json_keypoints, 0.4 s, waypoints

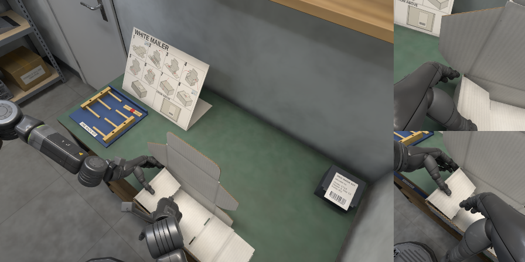R 421 -124 116, -32 34 -89, 93 28 -23, 96, tips 15 -12 123, 21 105 125, 4 107 125, -12 107 122, -28 104 102. L 537 -22 73, 22 -71 -66, -90 -42 15, 96, tips 14 9 123, 21 -102 125, 4 -106 125, -13 -107 121, -28 -103 103. Base. Camera 332 -366 862, 46 38 -81, 64 -77 0
{"right": {"points": [458.9, -164.9, 222.2, 366.7, -140.4, 129.2, 475.0, -108.4, 102.6], "thumb": [15.4, -12.1, 123.0], "index": [21.2, 104.6, 124.6], "middle": [4.0, 106.8, 125.1], "ring": [-12.4, 107.0, 121.7], "little": [-28.1, 104.4, 102.2]}, "left": {"points": [510.5, 64.2, 152.9, 485.1, -45.9, 82.1, 589.0, 2.7, 64.5], "thumb": [14.4, 8.9, 123.1], "index": [20.9, -101.9, 125.4], "middle": [4.3, -106.3, 125.3], "ring": [-12.6, -106.8, 121.5], "little": [-27.8, -103.3, 102.8]}, "base": [0.0, 0.0, 0.000]}

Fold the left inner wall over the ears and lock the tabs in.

{"right": {"points": [424.6, -153.5, 197.3, 347.3, -90.5, 108.8, 461.7, -78.7, 93.4], "thumb": [15.1, -11.9, 123.3], "index": [21.3, 106.1, 124.0], "middle": [3.9, 107.1, 125.2], "ring": [-12.5, 107.7, 121.3]}, "left": {"points": [510.7, 64.9, 148.9, 485.7, -44.8, 77.5, 589.6, 3.8, 60.5], "thumb": [12.5, 7.8, 122.1], "index": [20.9, -105.5, 124.3], "middle": [4.3, -106.5, 125.3], "ring": [-12.6, -106.9, 121.3], "little": [-28.1, -104.5, 101.9]}}
